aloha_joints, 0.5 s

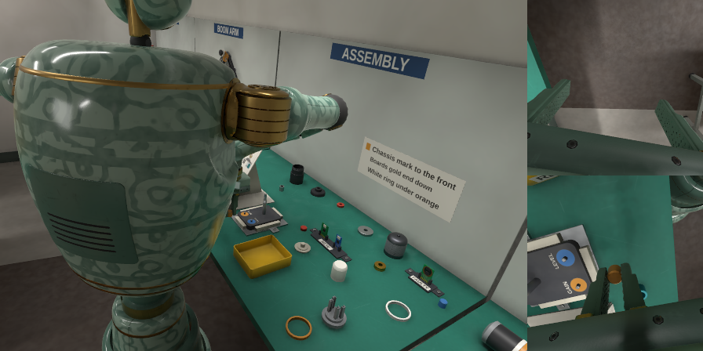R joints 89 26 -122 124 85 -78 85, 299 -103 63, 1 -1 -100, -67 74 -1, 17. L joints 71 76 -74 112 114 -103 91, 401 400 180, 0 1 -100, -42 91 1, 110. Torso joints 372. Base. Camera -535 -384 623, 88 19 -44, 25 -97 8
[1.243, 1.335, -1.292, 1.949, 1.987, -1.795, 1.595, 1.00, 1.553, 0.452, -2.136, 2.163, 1.487, -1.353, 1.489, 0.15, 0.372, 0.000, 0.000, 0.000]

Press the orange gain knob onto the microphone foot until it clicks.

[1.243, 1.335, -1.292, 1.949, 1.987, -1.795, 1.596, 1.00, 1.588, 0.555, -2.102, 2.019, 1.592, -1.298, 1.496, 0.07, 0.372, 0.000, 0.000, 0.000]
